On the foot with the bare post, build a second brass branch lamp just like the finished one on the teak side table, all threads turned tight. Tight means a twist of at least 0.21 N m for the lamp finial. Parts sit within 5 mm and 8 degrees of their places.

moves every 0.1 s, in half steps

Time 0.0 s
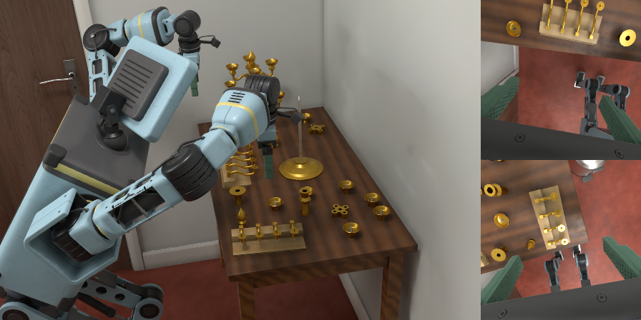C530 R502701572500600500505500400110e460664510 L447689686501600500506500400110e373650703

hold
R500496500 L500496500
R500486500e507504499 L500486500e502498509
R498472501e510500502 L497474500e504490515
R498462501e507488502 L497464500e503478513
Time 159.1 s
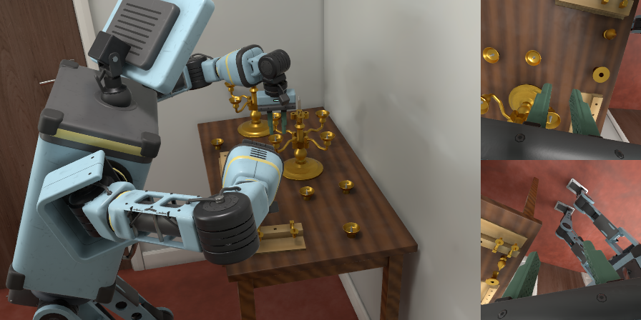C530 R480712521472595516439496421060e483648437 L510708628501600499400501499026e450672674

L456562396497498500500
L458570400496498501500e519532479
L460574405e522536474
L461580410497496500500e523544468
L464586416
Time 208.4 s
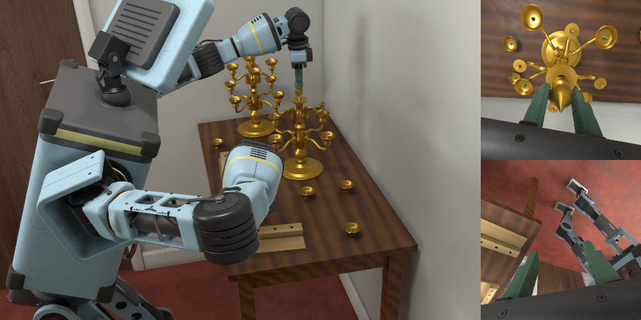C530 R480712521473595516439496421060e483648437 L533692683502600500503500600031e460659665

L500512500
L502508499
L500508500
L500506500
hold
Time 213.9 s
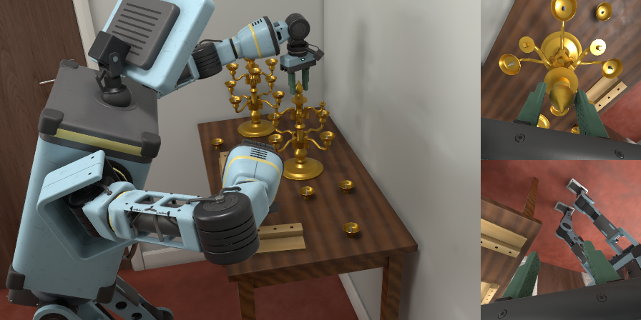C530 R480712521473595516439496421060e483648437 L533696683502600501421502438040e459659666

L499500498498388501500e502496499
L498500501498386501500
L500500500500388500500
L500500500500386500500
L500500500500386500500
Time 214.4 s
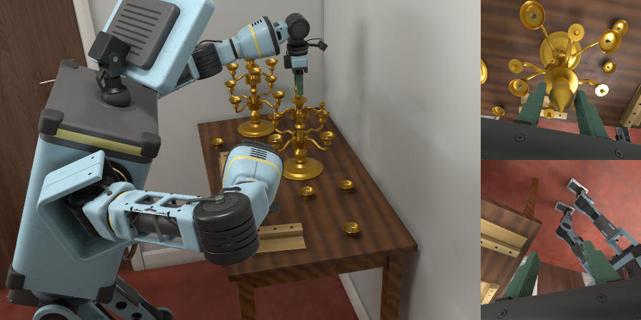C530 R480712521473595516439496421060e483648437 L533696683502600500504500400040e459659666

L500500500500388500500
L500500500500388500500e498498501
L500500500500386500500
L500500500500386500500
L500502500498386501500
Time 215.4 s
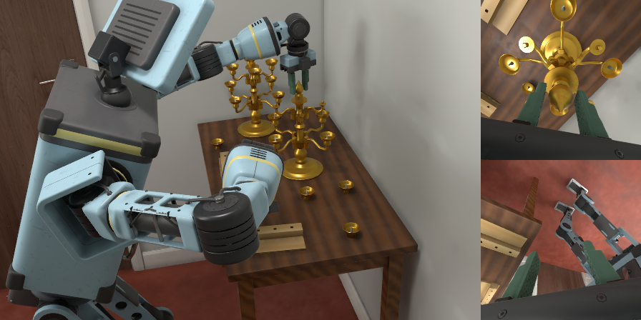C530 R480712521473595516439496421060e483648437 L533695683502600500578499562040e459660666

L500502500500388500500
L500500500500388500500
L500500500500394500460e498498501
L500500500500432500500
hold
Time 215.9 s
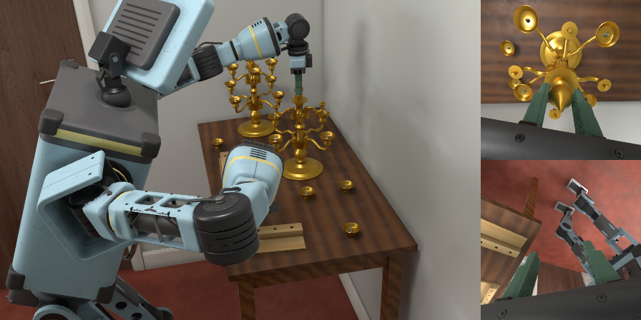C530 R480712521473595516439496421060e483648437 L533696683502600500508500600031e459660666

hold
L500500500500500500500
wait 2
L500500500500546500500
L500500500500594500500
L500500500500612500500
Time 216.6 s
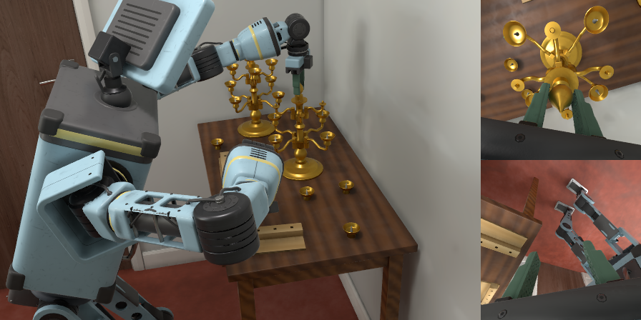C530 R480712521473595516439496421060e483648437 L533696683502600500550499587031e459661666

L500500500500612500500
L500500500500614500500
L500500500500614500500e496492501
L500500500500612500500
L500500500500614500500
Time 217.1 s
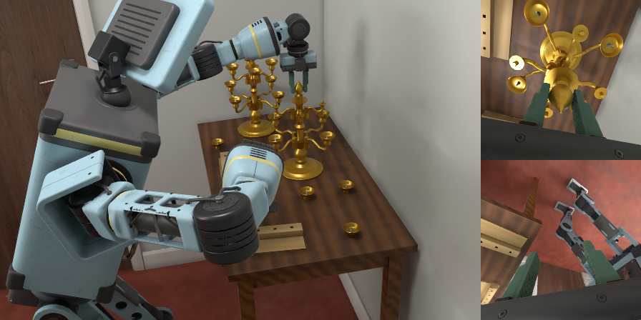C530 R480712521473595516439496421060e483648437 L533696683501600500600499501031e459660666

L500500500500614500500
L500500500499614498500
L500500500499614498500
L500500500500614500500
L500500500500614500500e498492501
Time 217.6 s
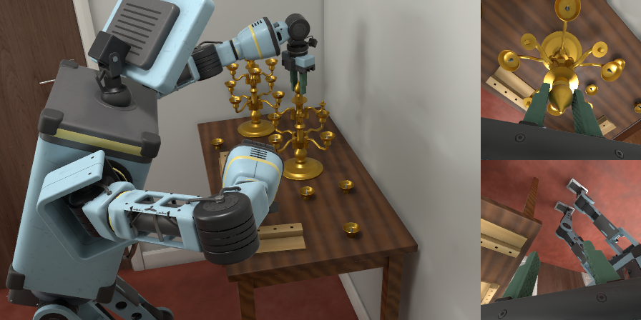C530 R480712521473595516439496421060e483648437 L533696683501600500550500414031e459660666

L500500500500614500500
L500500500500614500500
L500500500500612500500
L500500500500612500500
L500500500500612500500
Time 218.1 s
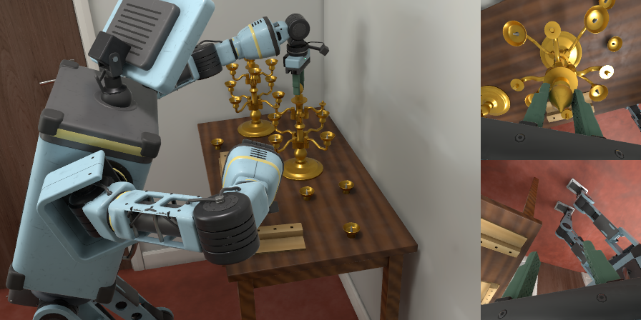C530 R480712521473595516439496421060e483648437 L533696683501600501451501413031e459659666

L500500500500614500500e498492501
L500500500500614500500
L500500500500614500500
L500500500500612500500
L500500500500612500500
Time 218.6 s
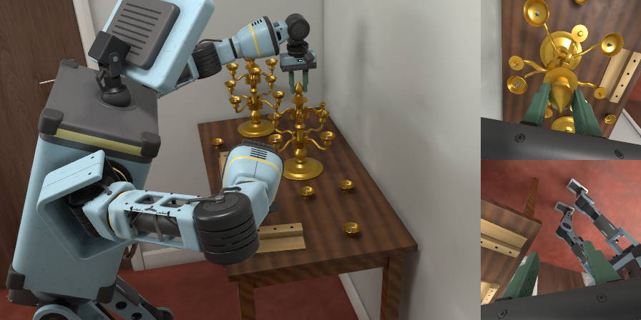C530 R480712521473595516439496421060e483648437 L533696683502600501400502500031e458658666

L500500500500614500500
L500500500500614500500
L500500500500614500500e498492501
L500500500500614500500
L500500500500606500500
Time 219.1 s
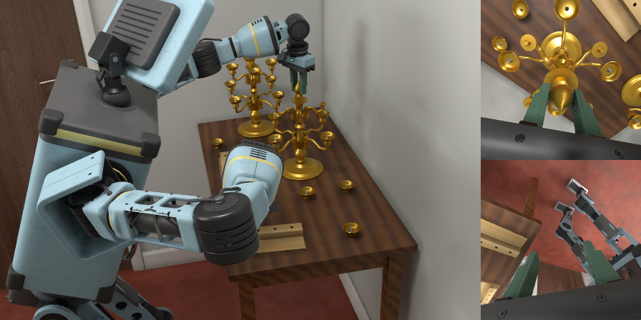C530 R480712521472595516439496421060e483648437 L533696683502600500441501581031e458658666

L500500500500566500500
L500500500500524500500
L498500501500504500500
hold
L500500500500500500510
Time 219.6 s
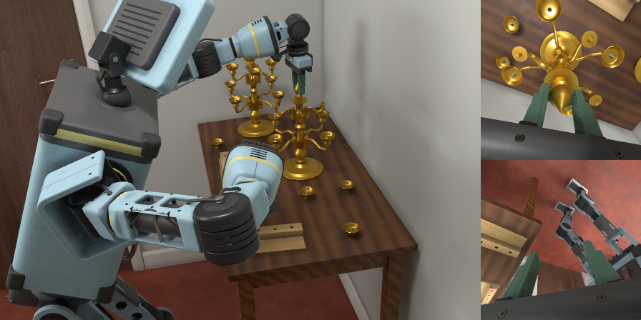C530 R480712521473595516439496421060e483648437 L533696683502600500468500595032e458658667

L500500500500500500509
hold
hold
L500500500500492500500
L500500500500452500500
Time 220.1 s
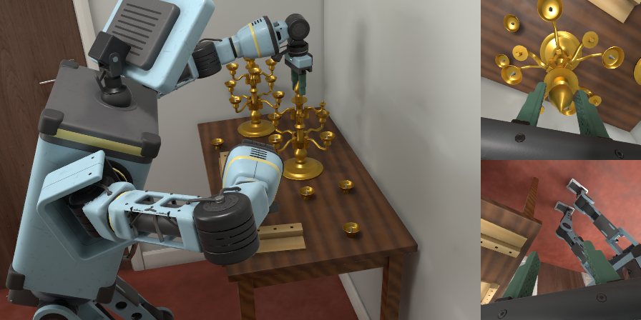C530 R480712521473595516439496421060e483648437 L533696683502600500462500592040e458658666

L500500500500412500500
L500500500500392500500
L500500500500388500500e500496500
L500500500500386500500
L500498500500386500500
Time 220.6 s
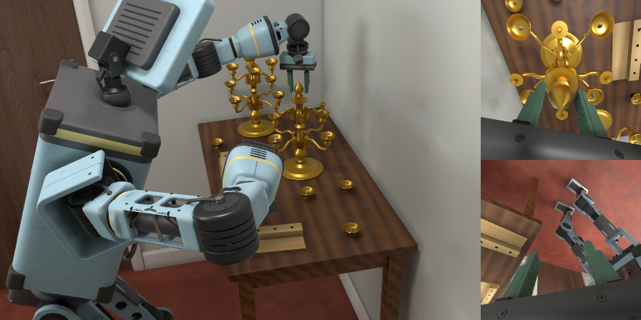C530 R480712521473595516439496421060e483648437 L533696683502600501402502518040e458658666

L499502498500386500500
L500500500500388500500
L498500501498388501500e503496497
L500500500498388501500
L500500500500386500500
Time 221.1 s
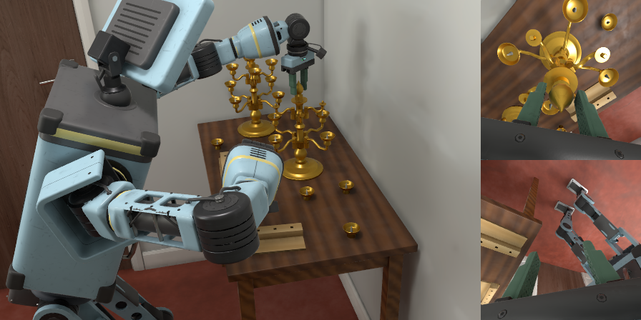C530 R480712521473595516439496421060e483648437 L533696683501600500428501431040e458658666

L500502500500386500500
L500500500500386500500
L500500500500388500500e498500501
L500500500500388500500
L500498500500386500500
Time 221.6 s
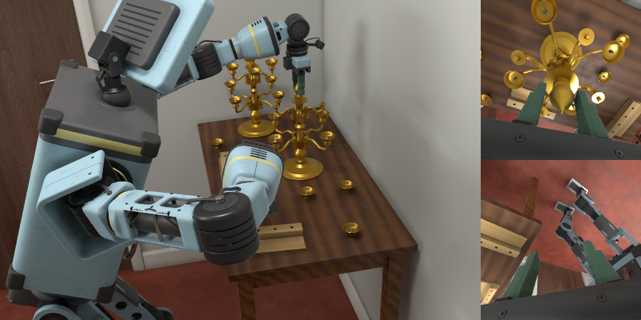C530 R480712521473595516439496421060e483648437 L533696683502600500534500406040e458659666

L499500498498386501500
L500502500498388501500e499498498
L500500500500388500500
L500498500500386500500
L500500500500386500500
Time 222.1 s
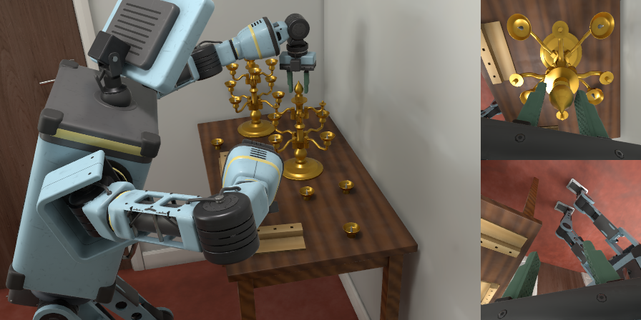C530 R480712521473595516439496421060e483648437 L532696683502600500598498482040e459660666

L500500500500388500500
L500500500500388500500
L500500500500386500500e498498501
L500502500500386500500
L500500500500388500500
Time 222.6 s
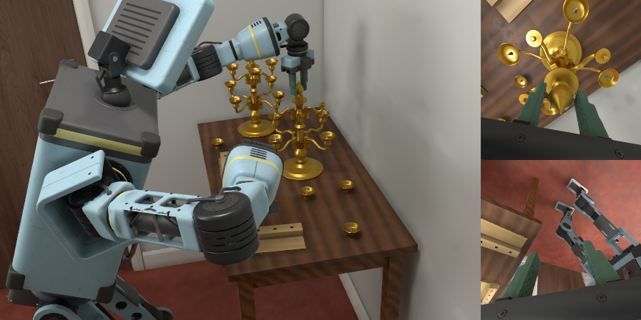C530 R480712521473595516439496421060e483648437 L532696683502600500564499577040e459660666

L500500500500388500500
L500500500500394500460
L500500500500434500500
L500500500500476500500
hold
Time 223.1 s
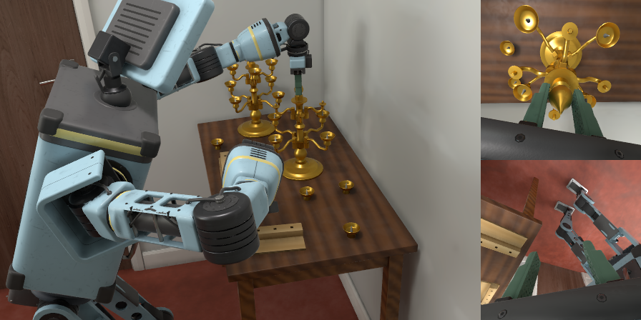C530 R480712521473595516439496421060e483648437 L533696683502600500509500600031e459662666

hold
hold
L500500500500546500500e498492501
L500500500500592500500
L500500500500612500500
L500500500500614500500
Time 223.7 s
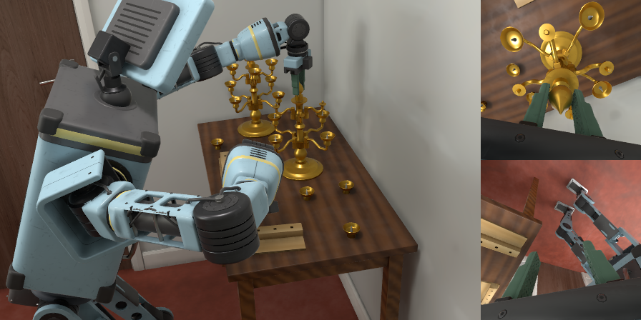C530 R480712521473595516439496421060e483648437 L533696683502600500559499581031e459661666

L500500500500612500500
L500500500500612500500
L500500500500614500500e496492501
L500500500500614500500
L499500498500612500500
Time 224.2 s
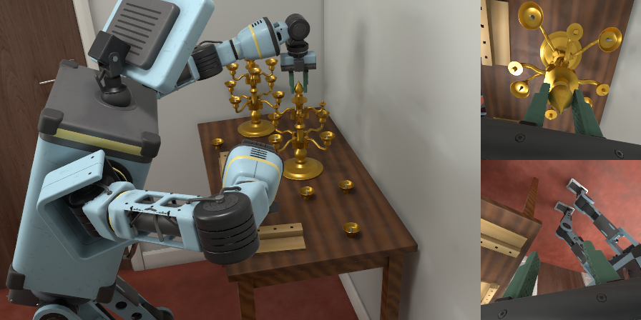C530 R480712521472595516439496421060e483648437 L533696683501600500599499490031e459660666

L499500498500612500500
L499500498500612500500
L499500498500614500500
L499500498500612500500
L499500498500614500500e497494503
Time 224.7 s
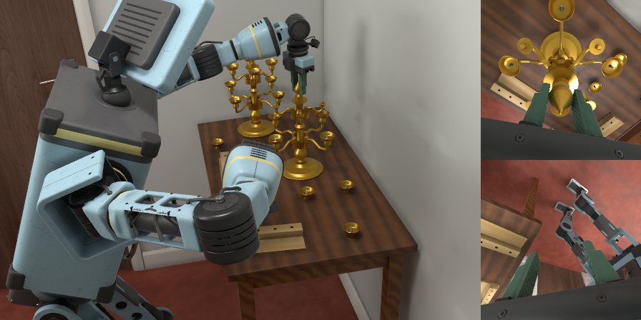C530 R480712521472595516439496421060e483648437 L533696683501600500542500409031e459660666

L497500500500614500500
L497500500500612500500
L497500500500612500500
L497500500500614500500
L498500501500614500500
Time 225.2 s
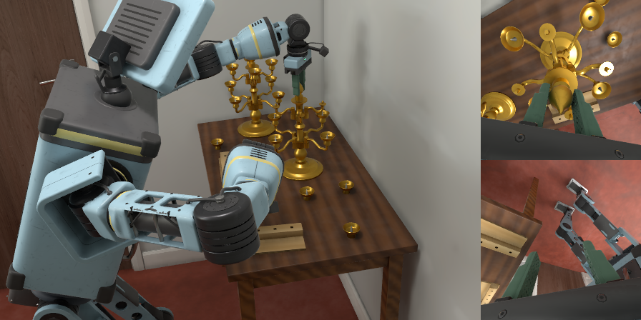C530 R480712521472595516439496421060e483648437 L533696683502600500451501413031e458659666

L498500501500612500500e498494501
L498500501500612500500
L498500501500612500500
L498500501500614500500
L498500501500614500500
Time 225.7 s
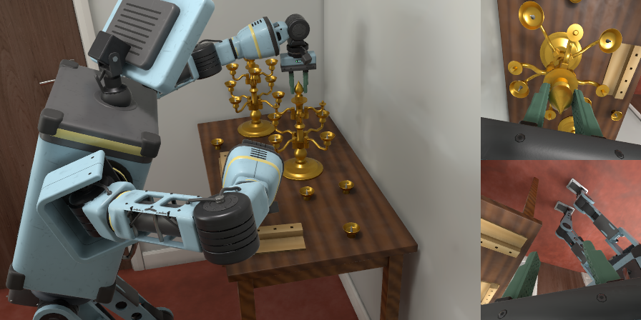C530 R480712521472595516439496421060e483648437 L533696683502600500400502509031e458659666

L498500501500612500500e498494501
L498500501500612500500
L500500503500612500500
L501500502500604500500
L501500502502568499500
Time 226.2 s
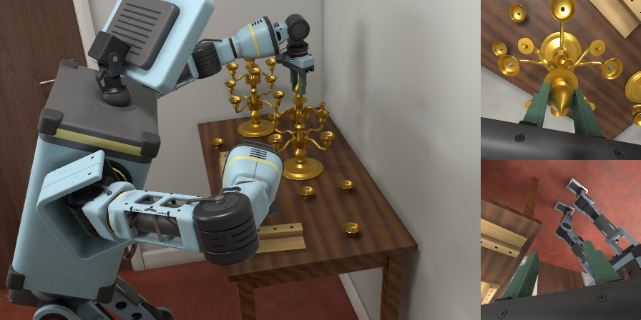C530 R480712521473595516439496421060e483648437 L532696683501600500455501589031e458658666

hold
L500500500500504500500
hold
hold
L500500500500500500510
L500500500500500500509
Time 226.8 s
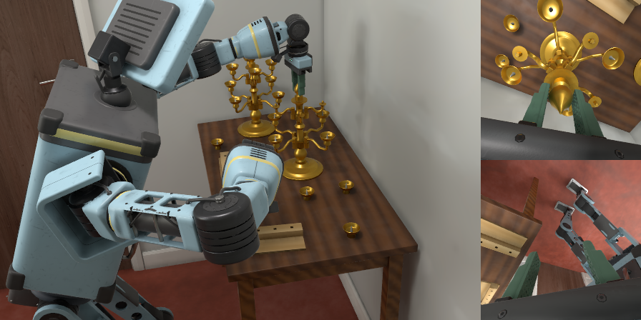C530 R480712521473595516439496421060e483648437 L532696683502600500465500594039e458658667

hold
hold
L500500500500492500500
L500500500500454500500
L500500500500412500500e500496500
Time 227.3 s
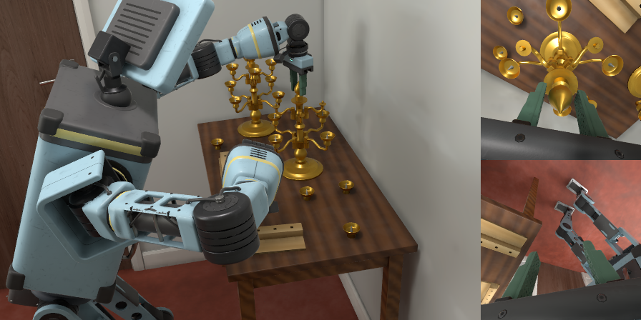C530 R480712521473595516439496421060e483648437 L532696683502600500445501583040e458659667

L500500500500392500500
L500500500500388500500
L500502500500388500500
L500500500500388500500
L500500500500386500500e503496500
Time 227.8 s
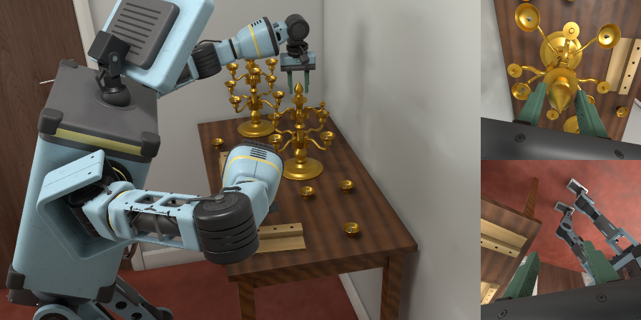C530 R480712521473595516439496421060e483648437 L532696683502600501400502495040e458659667

L500500500498386501500
L498498501500388500500
L500498500500388500500
L500500500500388500500
L502502499498388501500e502498496
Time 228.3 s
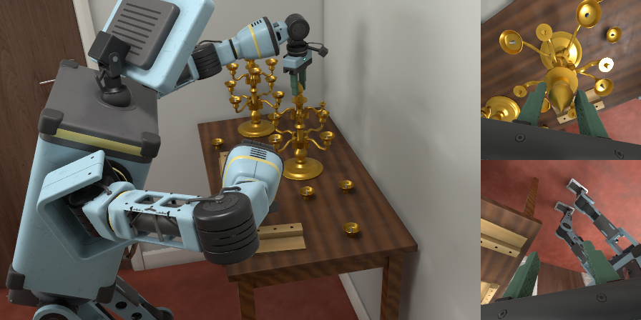C530 R480712521473595516439496421060e483648437 L533696683502600500454501411040e458659666

L500502500498388501500
L500500500500388500500
L500500500500386500500
L500500500500386500500
L500500500500388500500e498498501
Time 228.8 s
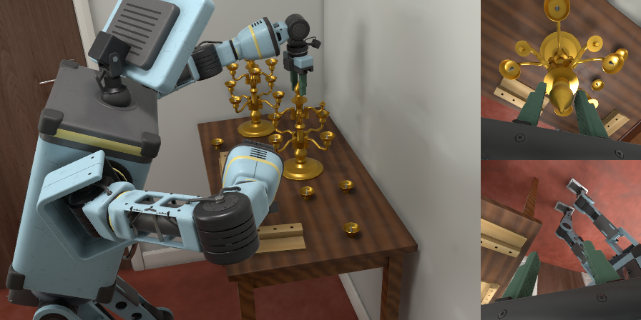C530 R480712521473595516439496421060e483648437 L533696683502600500554499416040e459660666

L499500498500388500500
L500498500500388500500
L500502500500386500500
L500500500500386500500
L500500500500388500500e498498501
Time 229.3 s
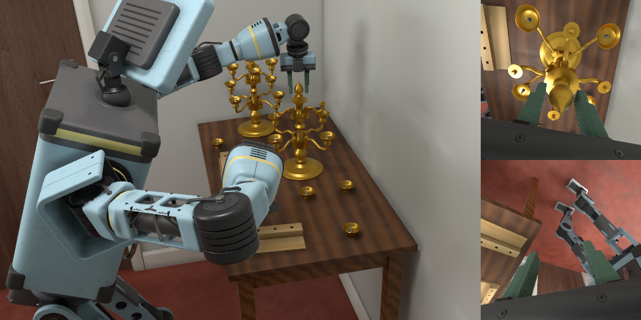C530 R480712521473595516439496421060e483648437 L533696683502600500600498504040e458660666

L500500500500388500500
L498500501500388500500
L500500500499388498500
L500500500500388500500
L500500500500388500500
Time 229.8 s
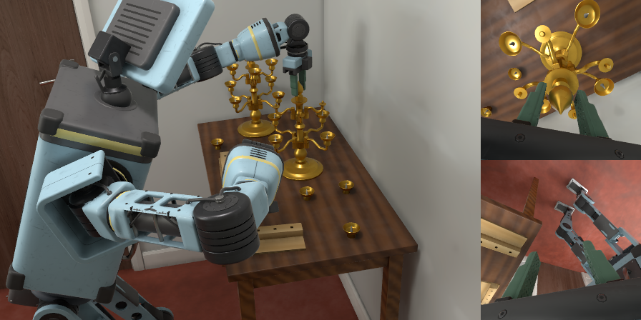C530 R480712521473595516439496421060e483648437 L532696683502600500547499588040e459661666

L500500500500394500460e500498500
L500500500500434500500
L500500500500476500500
hold
hold
hold
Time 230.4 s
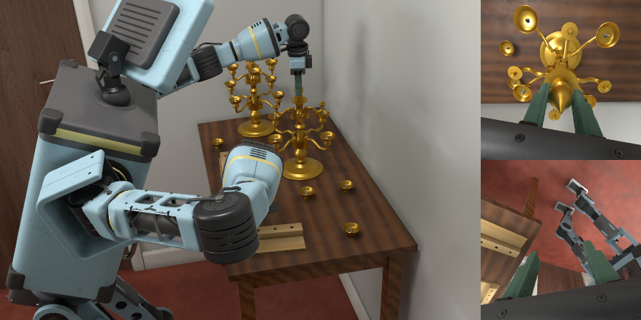C530 R480712521473595516439496421060e483648437 L533696683502600500509499600031e459661666

L500500500500546500500
L500500500500592500500
L500500500500610500500
L500500500500612500500
L500500500500614500500e498494501
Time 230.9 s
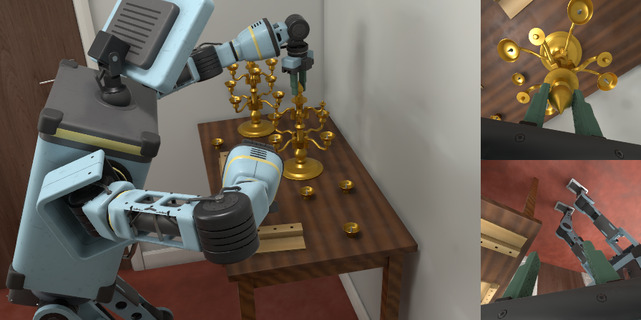C530 R480712521473595516439496421060e483648437 L533696683502600500574498567031e459661666

L500500500500614500500
L499500498500612500500
L499500498500612500500
L499500498500614500500
L499500498500614500500e498494501
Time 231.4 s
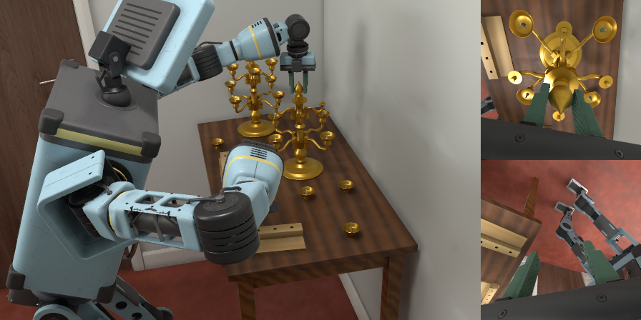C530 R480712521472595516439496421060e483648437 L533696683502600500598498480031e459660666

L499500498500614500500
L499500498500612500500
L499500498500612500500
L497500500500612500500
L497500500500614500500
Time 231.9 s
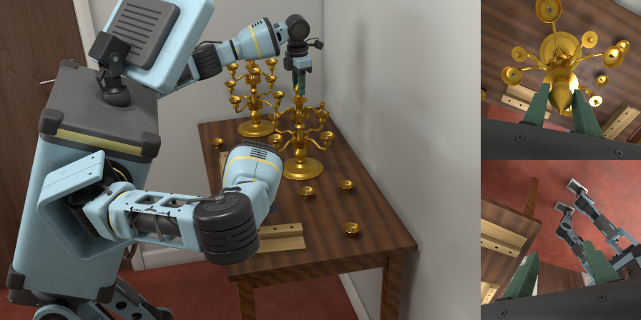C530 R480712521472595516439496421060e483648437 L533696683502600500532500405031e458660666

L497500500500614500500e500492503
L497500500500612500500
L497500500500612500500
L497500500501614502500
L497500500501612502500
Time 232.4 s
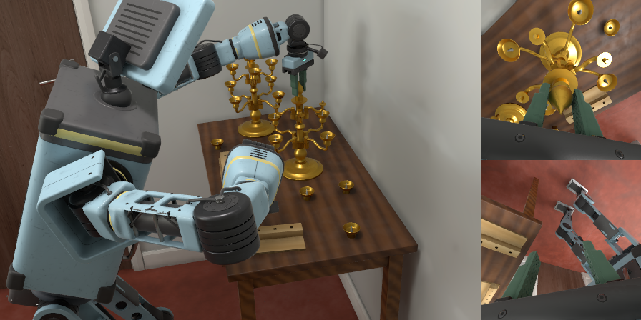C530 R480712521472595516439496421060e483648437 L533696683502600500427501432031e458659666

L498500501500612500500
L498500501500612500500e498494501
L498500501500614500500
L498500501500614500500
L498500501500612500500
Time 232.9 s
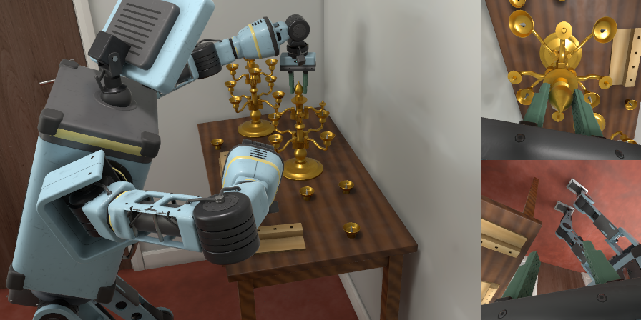C530 R480712521473595516439496421060e483648437 L533697683501600500402501519031e458659666

L498500501500612500500
L498500501500614500500
L500500503500606500500e497492500
L501500502500566500500
L501500502500524500500
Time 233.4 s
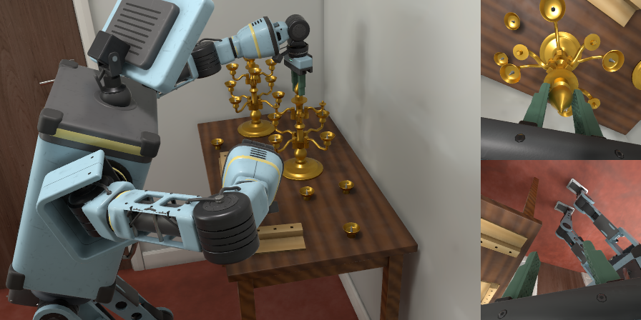C530 R480712521473595516439496421060e483648437 L532697683501600500464500593031e458658666

hold
hold
L500500500500500500510
L500500500502500499509
hold
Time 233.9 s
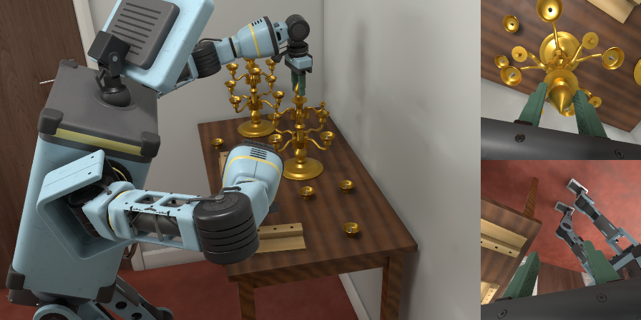C530 R480712521473595516439496421060e483648437 L532697683501600500466500594038e458658667

L500500500
L500500500500492500500
L500500500498456501500
L500500500498416501500
L500500500500396500500
